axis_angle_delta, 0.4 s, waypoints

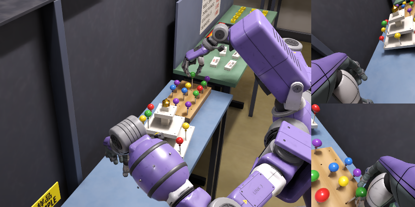R 567 -401 119, 0 0 -100, 91 42 0, 19, tips 15 30 124, 24 64 126, 6 65 125, -10 41 59. L 490 360 216, 0 0 -100, -77 64 0, 42, tips 15 -18 124, 24 -75 126, 6 -75 126, -10 -41 66. Camera 50 1063 980, 36 -75 -55, -90 -44 2

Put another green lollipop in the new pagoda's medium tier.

right position: -3.9 4.1 7.8; rotation: 0.09 0.05 1.00 3.4; gripper: 0.4; thumb: 0.1 0.9 -0.2; index: -0.1 -0.6 -0.2; middle: 0.0 -0.4 -0.1; ring: 0.0 0.1 -0.1
left position: 0.0 0.0 0.0; gripper: 4.2; thumb: 0.0 0.0 0.0; index: 0.0 0.0 0.0; middle: 0.0 0.0 0.0; ring: 0.0 0.0 0.0
